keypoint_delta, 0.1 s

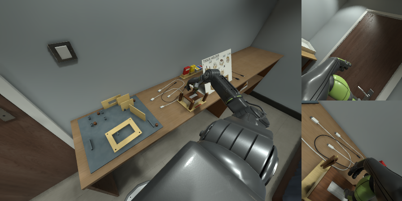R 312 529 628, 18 98 9, -56 2 83, 34, tips 15 22 124, 24 71 126, 6 71 126, -10 40 66, -22 40 58. L -486 244 -182, -24 0 97, 92 33 23, 96, tips 15 12 123, 21 -106 124, 4 -106 125, -13 -107 122, -28 -104 102. Base. Head -40 45. Camera 632, 0 71 70, 100 0 0

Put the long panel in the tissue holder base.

R500491500497500505504500495t500504501i500494500m500495500r500500500l501499502 L500500500500500500500500500 B500500500 E500500
